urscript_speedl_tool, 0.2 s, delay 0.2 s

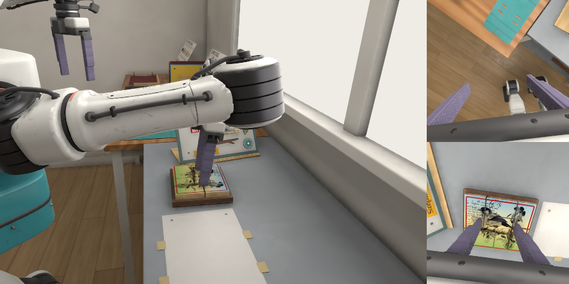R -21 375 678, -14 99 -2, 17 0 -99, 72. L -428 178 948, 0 100 0, 82 0 -57, 128. Base. Camera 422, 1 39 92, 100 -3 0

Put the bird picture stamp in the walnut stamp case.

speedl(in_tool([-0.012, 0.001, -0.097, 0.00, 0.00, 0.00]), a=5) # right
rq_move(112) # right
speedl(in_tool([0.000, 0.000, 0.000, 0.00, 0.00, 0.00]), a=5) # left
rq_move(0) # left
set_base([0.000, 0.000, 0.00])
